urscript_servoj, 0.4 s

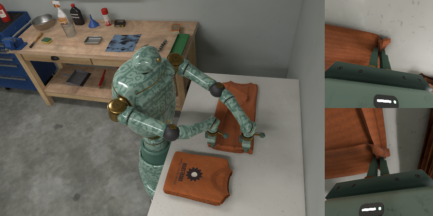R joints 79 -13 -110 59 107 -80 75, 427 110 17, -1 0 -100, 43 -90 0, 8. L joints 75 13 -87 35 103 -85 -107, 610 197 17, 1 0 -100, 41 -91 0, 8. Torso joints 352. Base. Camera 1047 -767 1486, -54 45 -71, 74 65 -14
servoj([1.3856, -0.2354, -1.9251, 1.0367, 1.8624, -1.4034, 1.3014]) # right
rq_move(235) # right
servoj([1.3030, 0.2202, -1.5108, 0.6182, 1.8007, -1.4906, -1.8652]) # left
rq_move(238) # left
set_torso([0.352])
set_base([0.000, 0.000, 0.0000])

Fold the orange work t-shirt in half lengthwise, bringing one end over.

servoj([1.3782, -0.2483, -1.9263, 1.0222, 1.8601, -1.4026, 1.3011]) # right
rq_move(238) # right
servoj([1.2989, 0.2295, -1.5101, 0.6244, 1.7992, -1.4901, -1.8675]) # left
